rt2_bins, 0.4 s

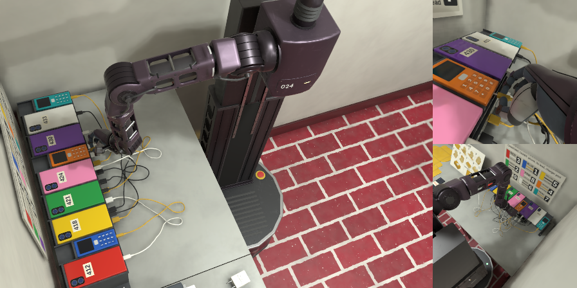R -20 -570 93, 3 -45 -89, -99 -10 2, 0, tips 14 30 90, 18 46 91, 6 37 53, -9 36 47, -18 35 42. Base. Camera 807 -600 1450, -47 27 -84, 31 94 12

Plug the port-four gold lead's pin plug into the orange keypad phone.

0 129 123 128 128 128 130 254 129 134 124 129 123 123 128 128 128 128 128 128 128 128 128 128 128 128
